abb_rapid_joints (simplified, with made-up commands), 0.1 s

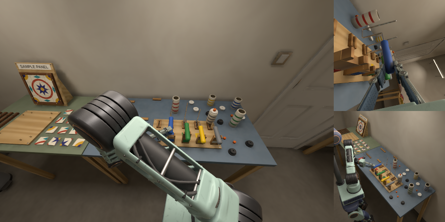R joints -75 52 0 112 -59 95 78, 337 218 161, 69 -72 -7, 3 -7 100, 27. Torso joints 398. Base. Camera -1 152 675, 68 14 -72, 21 -98 0
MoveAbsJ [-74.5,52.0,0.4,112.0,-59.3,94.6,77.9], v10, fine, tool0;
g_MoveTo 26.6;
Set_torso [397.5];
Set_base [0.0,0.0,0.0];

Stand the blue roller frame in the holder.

MoveAbsJ [-76.0,58.1,0.2,110.7,-58.3,96.5,79.4], v300, fine, tool0;
g_MoveTo 15.8;
Set_base [-0.2,-0.2,0.0];
